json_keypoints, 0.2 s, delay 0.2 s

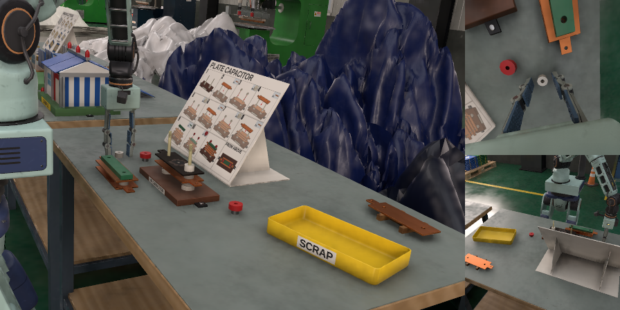R 392 418 22, 1 0 -100, -100 1 -1, 48. Base. Camera -79 -934 457, 51 81 -29, 86 -51 9
{"arm": {"points": [391.0, 417.6, 142.0, 425.9, 417.5, 22.3, 358.1, 418.2, 21.7]}, "base": [0.0, 0.0, 0.000]}

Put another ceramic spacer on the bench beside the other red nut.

{"arm": {"points": [386.0, 412.4, 161.3, 420.7, 412.2, 41.5, 352.8, 412.8, 41.0]}, "base": [-0.1, 0.1, 0.000]}
